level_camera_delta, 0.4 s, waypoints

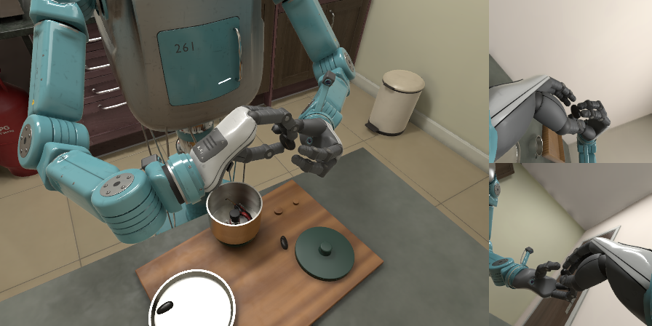R 54 303 355, 79 46 42, 40 -89 21, 13, tips 15 33 125, 24 61 125, 7 61 126. L 70 311 359, -75 -45 -48, -49 -10 86, 42, tips 15 -18 124, 24 -75 125, 6 -76 125. Base. Camera 633, 0 70 71, 100 0 0

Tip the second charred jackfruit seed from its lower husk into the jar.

R500500500500500500487t501505499i500498500m499496498 L500500500500500500492t500495500i500505500m500505500 B500500500
